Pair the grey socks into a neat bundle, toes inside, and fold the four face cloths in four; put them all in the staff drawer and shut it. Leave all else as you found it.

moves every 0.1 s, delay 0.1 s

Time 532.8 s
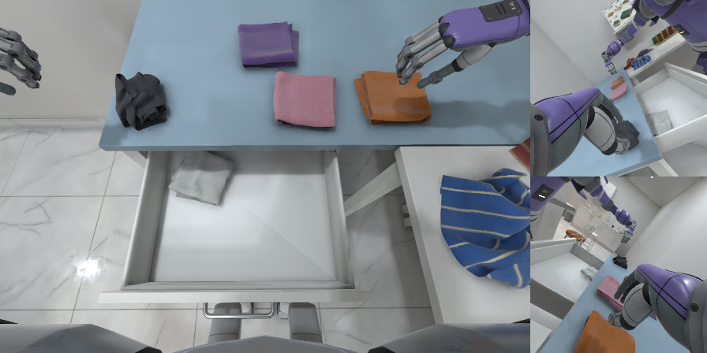C569 R575581330468595500405468501027t515526624i521568625m504568625r488569621e622539261 L407569313526597504404526486034t515478624i521429625m504429625r488428622e378527239 E500569

R534514518500499502500e488506521
R532517516500499501500e486508521
R528522512e486508521
R523524510
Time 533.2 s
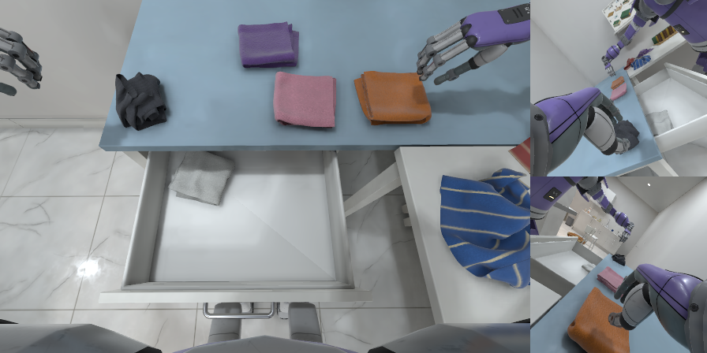C569 R589589337464593499407464500027t515526624i521568625m504568625r488569621e616542271 L407569313526597504404526486034t515478624i521429625m504429625r488428622e378527239 E500569

R516520507
R511515504
R506508502
hold
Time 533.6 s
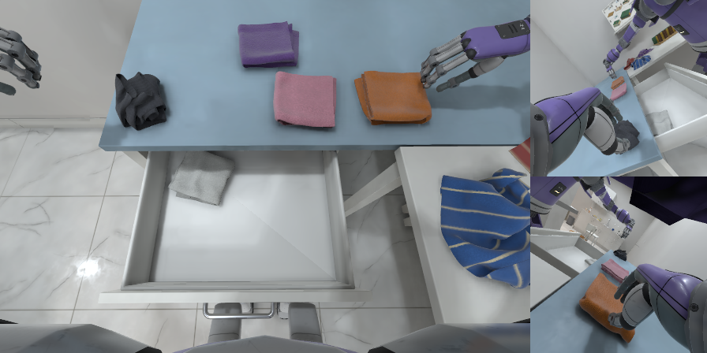C569 R594595339465594499406465500027t515526624i521568625m504568625r488569621e611544276 L407569313526597504404526486034t515478624i521429625m504429625r488428622e378527239 E500569

hold
hold
R501504500
R503508499
R504510499501500499500
